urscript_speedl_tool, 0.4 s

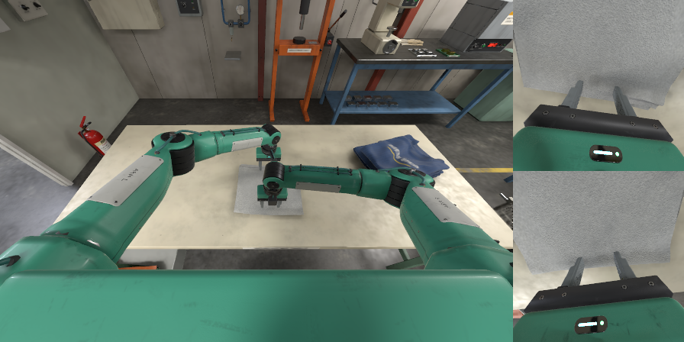R 58 662 337, 0 100 0, 100 0 1, 58. L 54 663 542, 0 100 0, -100 0 -2, 58. Base. Head 0 52. Camera 1498, 0 79 62, 100 0 0

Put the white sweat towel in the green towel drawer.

speedl(in_tool([0.000, -0.001, 0.006, 0.00, 0.00, 0.00]), a=5) # right
rq_move(121) # right
speedl(in_tool([-0.001, 0.001, 0.006, 0.00, 0.01, -0.02]), a=5) # left
rq_move(119) # left
set_base([0.000, 0.000, 0.000])
set_head([0.00, 0.00])
